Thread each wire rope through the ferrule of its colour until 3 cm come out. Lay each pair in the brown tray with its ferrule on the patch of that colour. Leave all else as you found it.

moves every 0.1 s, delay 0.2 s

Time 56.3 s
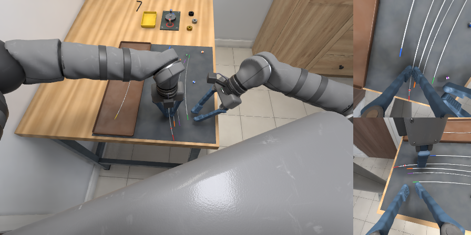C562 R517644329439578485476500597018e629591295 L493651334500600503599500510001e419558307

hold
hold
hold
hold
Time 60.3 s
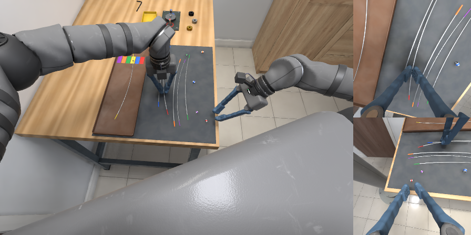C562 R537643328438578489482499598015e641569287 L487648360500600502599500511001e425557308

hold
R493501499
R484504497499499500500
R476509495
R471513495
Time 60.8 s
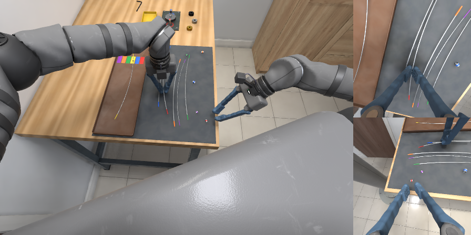C562 R534644328438578489482500598015e640569288 L487648360500600502599500511001e425557308

R474515495500499500500
R480515496
R489512498
R495508499
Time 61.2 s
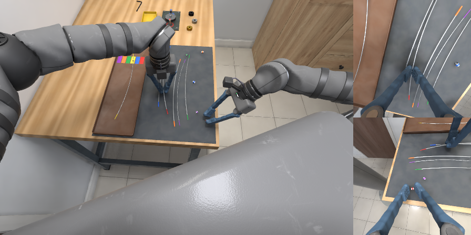C562 R527648326438578488481500598015e637576293 L487648360500600502599500511001e425557308

hold
R499502500500500500492
hold
hold
hold
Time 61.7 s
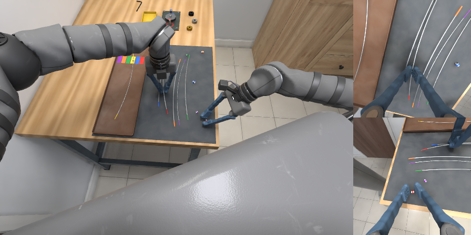C562 R526649326438578488481500598015e636579293 L487648360500600502599500511001e425557308

hold
hold
R499491499500500500497
R494481499500499500505
R479474496
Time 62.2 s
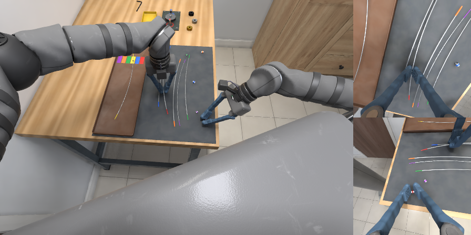C562 R526649326438578488481500598008e636579293 L487648360500600502599500511001e425557308

R463474494500498500500
R448481491
R439489490500498500500
R435497489500498500500
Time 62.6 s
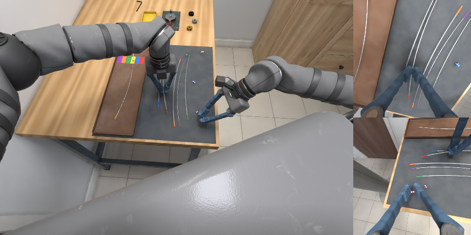C562 R519642325439578487479500598008e632584296 L487648360500600502599500511001e425557308

R436504490500498500500
R447514491
R461522494501498501500
R478524496e478524498
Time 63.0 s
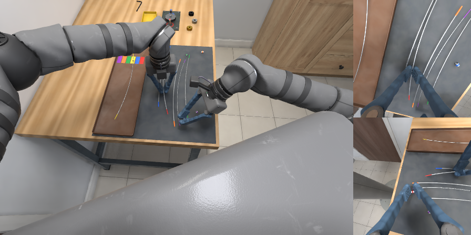C562 R500642322439578485477501597008e616602304 L487648360500600502599500511001e425557308

R490521498501499500510
R496513499500500500508
hold
hold
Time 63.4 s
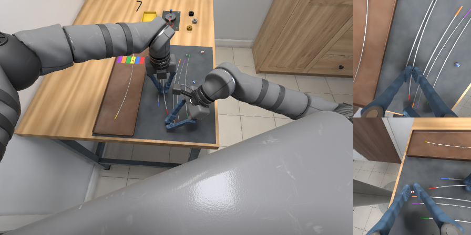C562 R492649320439578485476500597008e610608304 L487648360500600502599500511001e425557308

R500501500
hold
hold
hold
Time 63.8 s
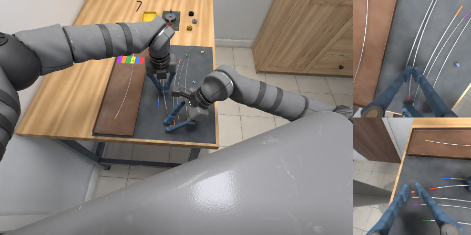C562 R492649320439578485476500597015e610608303 L487648360500600502599500511001e425557308

R501490501
R505481502500500500503
R520477507
R538483512
R553492517
R559499519500500500500 L501500499
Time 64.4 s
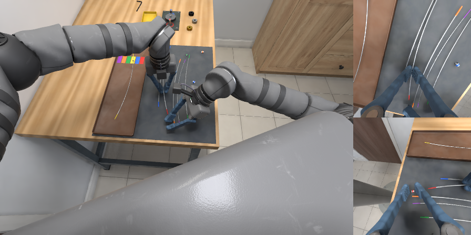C562 R497644322439578485476500597018e615603304 L487648360500600502599500511001e425557308

R554503518e539458483 L502502492
R544504515 L503504485
R528503510 L504507479
L505508477
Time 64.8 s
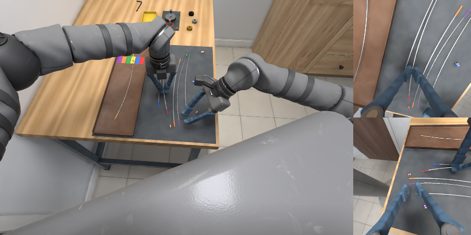C562 R513644327439578485476500597018e628590299 L487648358500600502599500511001e424557308

R506501502 L504507483
hold
L501502496
hold
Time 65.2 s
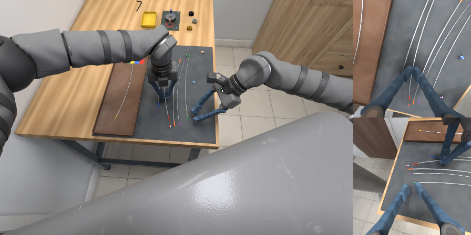C562 R517644329439578485476500597018e630587298 L488650353500600503599500511001e423558307

hold
hold
L500500498
L500501496
L500501495
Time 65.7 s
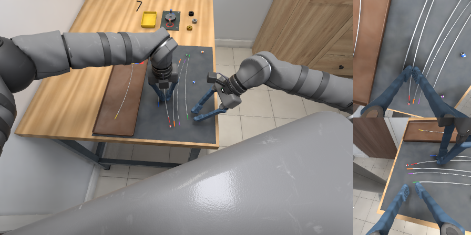C562 R517644329439578485476500597018e630587298 L489650352500600502599500511001e423558307

L501501495
hold
hold
L500500499
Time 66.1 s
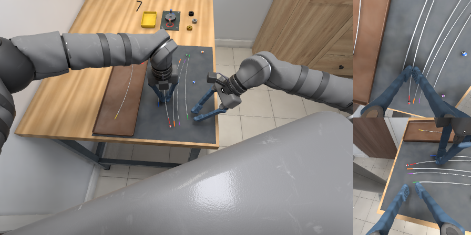C562 R517644329439578485476500597018e630587298 L489651351500600502599500511001e422558307

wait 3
L500500499
L501500498
L501501497
L501501496
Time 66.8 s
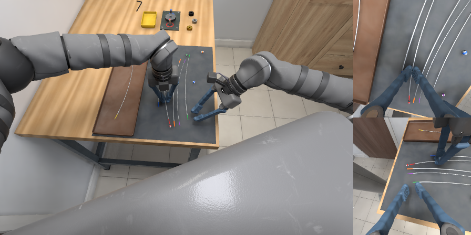C562 R517644329439578485476500597018e630587298 L489651350500600502599500511001e422558307

L501501496
L501500495
L502500493
L502500491
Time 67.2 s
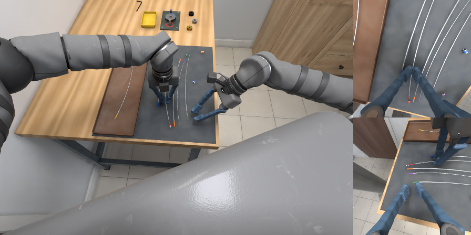C562 R517644329439578485476500597018e630587298 L489651349500600502599500511001e421558307

L503500489
L504500486
L505500483
L505500481
